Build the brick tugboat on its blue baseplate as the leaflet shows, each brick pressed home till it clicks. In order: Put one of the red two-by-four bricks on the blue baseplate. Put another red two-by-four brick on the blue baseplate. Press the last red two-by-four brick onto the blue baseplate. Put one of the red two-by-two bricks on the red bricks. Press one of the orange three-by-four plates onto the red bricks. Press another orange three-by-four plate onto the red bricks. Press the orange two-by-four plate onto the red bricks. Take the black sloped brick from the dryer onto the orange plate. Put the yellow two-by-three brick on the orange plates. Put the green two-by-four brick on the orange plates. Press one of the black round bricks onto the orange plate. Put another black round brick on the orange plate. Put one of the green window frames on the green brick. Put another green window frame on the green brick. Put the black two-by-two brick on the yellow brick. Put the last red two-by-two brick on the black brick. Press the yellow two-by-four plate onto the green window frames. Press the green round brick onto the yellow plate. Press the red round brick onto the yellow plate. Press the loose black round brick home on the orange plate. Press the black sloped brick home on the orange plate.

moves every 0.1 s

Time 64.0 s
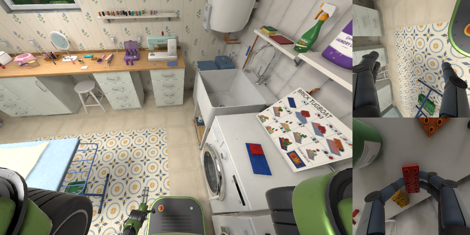C552 R710679207500600500547500588025t500480644i512522646m488522646e633620233 L445774274500569572500572431126t500575645i512426647m488426647e439650199 E500552

R499472500
R499478501
hold
hold
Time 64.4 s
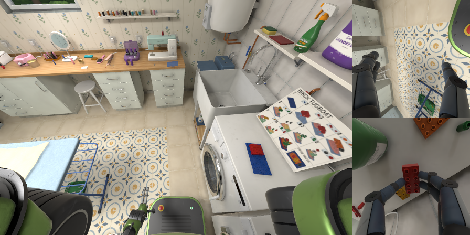C552 R710672207500600500547500588025t500480644i512522646m488522646e633620233 L445774274500569572500572431126t500575645i512426647m488426647e439650199 E500552

R499499500
hold
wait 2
R493497513498494494500
R487495527496489488500
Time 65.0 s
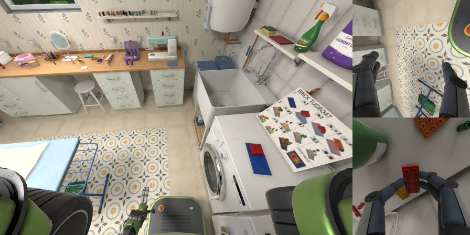C552 R710672207501600500546500589025t500480644i512522646m488522646e632621234 L445774274500569572500572431126t500575645i512426647m488426647e439650200 E500552

R477495546496482487500t500524490
R471494559496478491500
R467496569497474497500
R466497574497471501500
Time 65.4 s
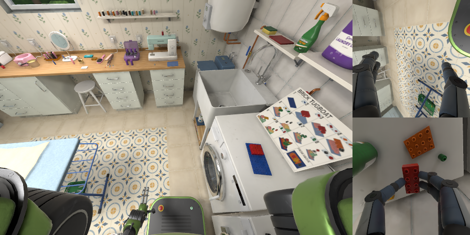C552 R702670225513599497524500597025t500480644i512522646m488522646e616639244 L445774274500569572500572431126t500575645i512426647m488426647e440650199 E500552

R464498575499469505500
R462498573499467507500
R458498571501465508500
R454497569501464508500
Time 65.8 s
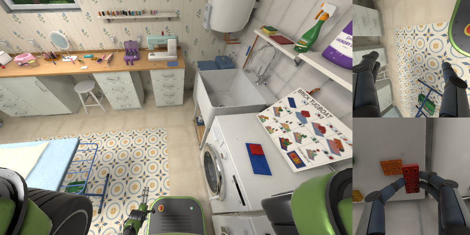C552 R689670250508600499486502599025t500480644i512522646m488522646e604647253 L445774274500569572500572431126t500575645i512426647m488426647e439650199 E500552

R450497566502462508500
R447497564501460507500
R445498561501458505500
R443497560501457503500
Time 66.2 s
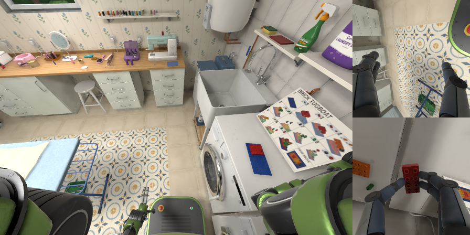C552 R672669272499600502443498582025t500480644i512522646m488522646e592653258 L445774274500570572500572430126t500575645i512426647m488426647e440650199 E500552

R440497558501458502500
R439497557501458502500
R437497555501461502500
R438497555501463501500
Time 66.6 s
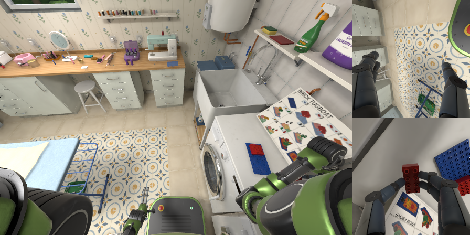C552 R652668292497600501411497546025t500480644i512522646m488522646e578658258 L445774274500570572500572430126t500575645i512426647m488426647e440650199 E500552

R440500552501468501500
R445504548501473501500
R456513538501481501500
R469522527
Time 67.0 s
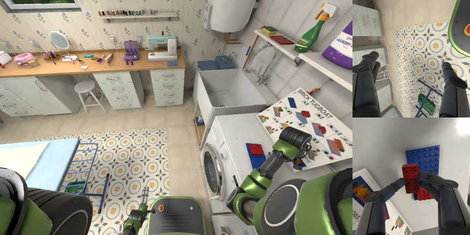C552 R633669309496600499401497513025t500480644i512522646m488522646e569660258 L446774274500570572500572430126t500575645i512426647m488426647e440650199 E500552

R483521515501496501500
hold
R498504502
hold
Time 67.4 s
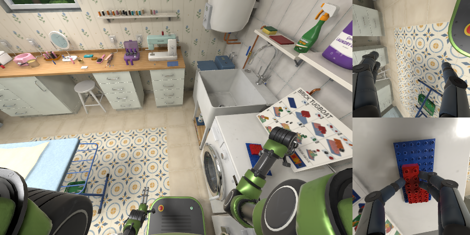C552 R629675313496600500401496509025t500480644i512522646m488522646e566660256 L445774274500570572500572430126t500575645i512426647m488426647e440650199 E500552

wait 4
R500499499
hold
hold
R500506499
R500512500
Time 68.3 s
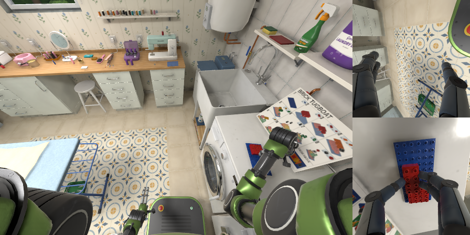C552 R629675313496600500401496510025t500480644i512522646m488522646e566660256 L445774274500570572500572430126t500575645i512426647m488426647e440650199 E500552

R500516501499499500500
R500514502
R500509501
hold
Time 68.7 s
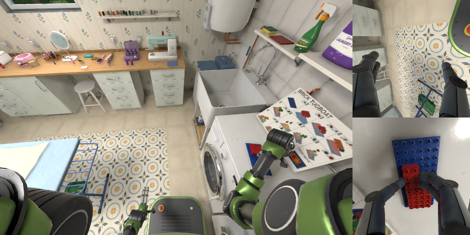C552 R629680313496600499400496509025t500480644i512522646m488522646e565660255 L445774274500570572500572430126t500575645i512426647m488426647e440650199 E500552

R499501500
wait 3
R500500499
R500500499500501500500
R500501499
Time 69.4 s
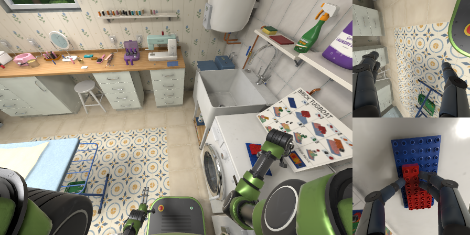C552 R629680313496600499400496509025t500480644i512522646m488522646e565660255 L445774274500570572500572430126t500575645i512426647m488426647e440650199 E500552

R500503500t500523491i500476490m500476490
R500504500
R500506500
R500507500
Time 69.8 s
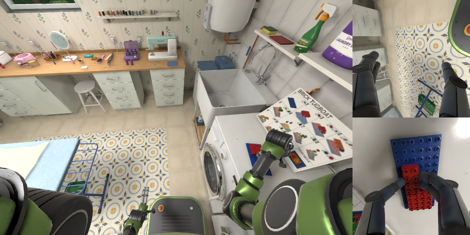C552 R629681313496600499401496510025t500479644i512521646m488521646e565660255 L446774274500569572500572431126t500575645i512426647m488426647e440650199 E500552

R500510500
R500513500
R500516500
R500517500
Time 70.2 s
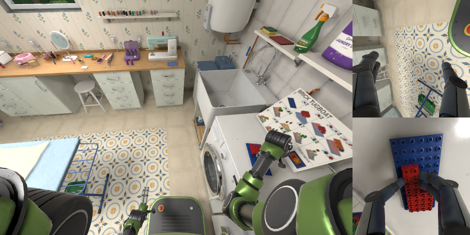C552 R630683314496600500401496510025t500479644i512521646m488521646e565661255 L446774274500569572500572431126t500575645i512426647m488426647e441651200 E500552

R500518500t500526488i500479493m500479493
hold
hold
R500512500
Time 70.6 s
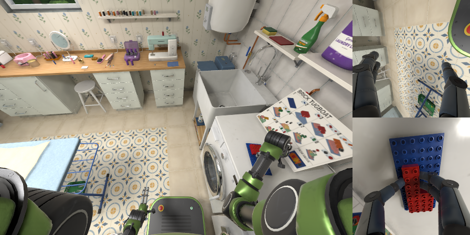C552 R630683314497600500401497510025t500480643i512522645m488522645e565661255 L446774274500569572500572431126t500575645i512426647m488426647e441651200 E500552

R499507500
R499503500
R499499500
R499499500
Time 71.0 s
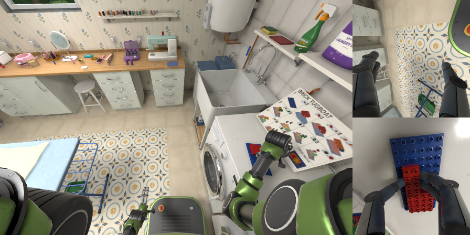C552 R629683313496600499401496510025t500480643i512522646m488522646e565661254 L446774274500569572500572431126t500575645i512426647m488426647e440650199 E500552

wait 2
Rt500519493i500483495m500483495
Rt500507498i500494499m500494499
Rt500499500i500501500m500501500
R500500499t500498500i500502500m500502500
Rt500497500i500503500m500503500
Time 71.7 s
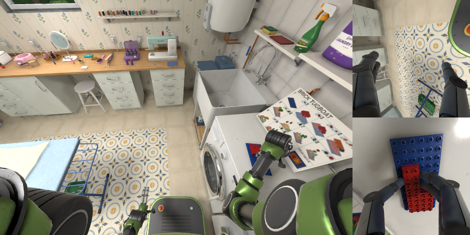C552 R629683313495600499401496510031t500477644i512525647m488525646e565661254 L446774274500569572500572431126t500575645i512426647m488426647e440650199 E500552

hold
Rm500502500
Rt500498501i500502500m500502500
Rt500497501
Rt500497501
R500498500t500497501
R500495500
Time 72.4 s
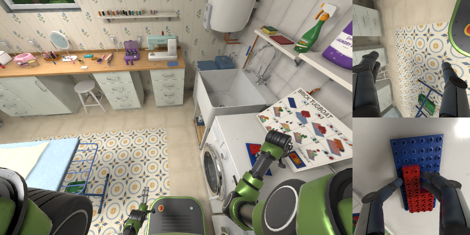C552 R629682313496600499401496510037t500473645i512527647m488527647e565661254 L445774274500570572500572430126t500575645i512426647m488426647e440650199 E500552

R499491500t500498501
R499485499
R499479499t500499500
R500473499
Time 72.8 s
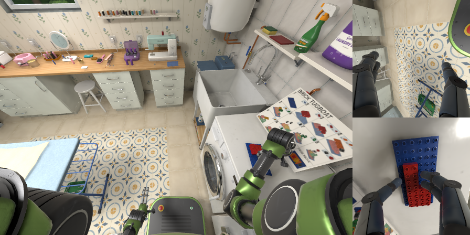C552 R629677313496600499401496510039t500471646i512527647m488527647e566660255 L446774274500569572500572431126t500575645i512426647m488426647e440650199 E500552

R500471500
R500478500
hold
hold
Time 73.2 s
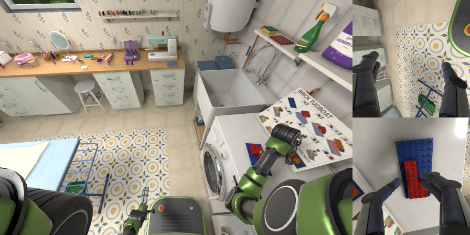C552 R629671313496600499401496510039t500471645i512527647m488527647e568659258 L445774274500570572500572430126t500575645i512426647m488426647e440650199 E500552

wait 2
Rt500497501i500503501m500503501
Rt500486503i500514503m500514503
Rt500471504i500528503m500525503
Rt500463501i500539500m500538500
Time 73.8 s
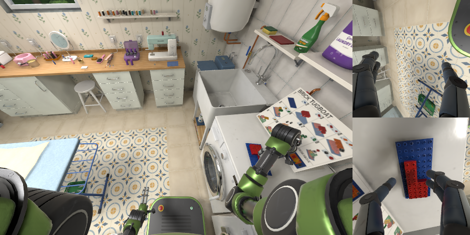C552 R629671313496600499401496510076t500452649i512546650m488544650e568659259 L445774274500570572500572430126t500575645i512426647m488426647e440650199 E500552

Rt500467497m500535497
Ri500522496m500523497
Ri500510497m500510497
Rm500503499
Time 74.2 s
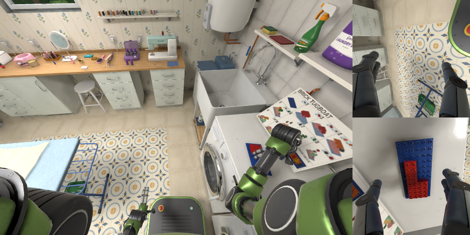C552 R629671313496600499401496510126t500426646i512573647m488573647e568659259 L445774274500570572500572430126t500575645i512426647m488426647e440650199 E500552

hold
B501501498
Rt500499500 B503503492
B506506482
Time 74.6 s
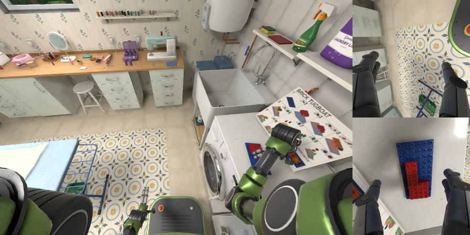C552 R629671313495600499401496510126t500425646i512574647m488574647e568660259 L445774274500569572500572431126t500575645i512426647m488426647e440650199 E500552

B510509472
B514512462
B517514454
B520517445
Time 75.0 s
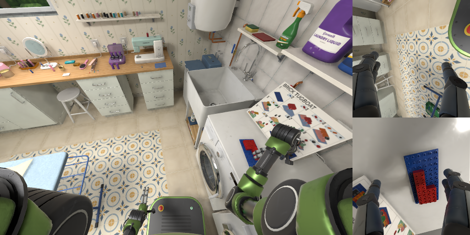C552 R629671313496600499401496510126t500425646i512574646m488574647e568659259 L445774274500569572500572431126t500575645i512426647m488426647e441650197 E500552

B523519438
B525521431
B527522426
B529524421
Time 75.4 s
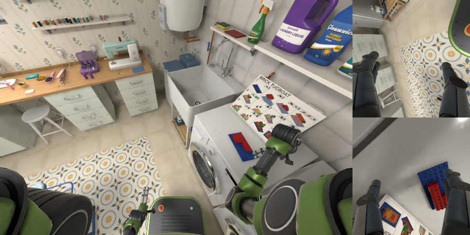C552 R629671313495600499401496510126t500425646i512574646m488574647e569659259 L446774274500569572500572431126t500575645i512426647m488426647e442650196 E500552

B531525417
B532525415
B532526414
B532526414
